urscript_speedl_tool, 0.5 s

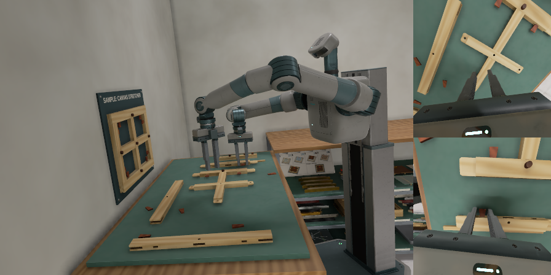R 145 441 1581, 0 100 0, -98 0 22, 33. L -16 340 1223, 0 100 0, 86 0 52, 33. Base. Camera 1314, -2 17 98, 99 12 0

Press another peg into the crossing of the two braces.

speedl(in_tool([-0.105, 0.063, -0.092, 0.00, 0.00, 0.97]), a=5) # right
rq_move(203) # right
speedl(in_tool([0.000, 0.000, 0.000, 0.00, 0.00, 0.00]), a=5) # left
rq_move(189) # left
set_base([0.000, 0.001, 0.001])
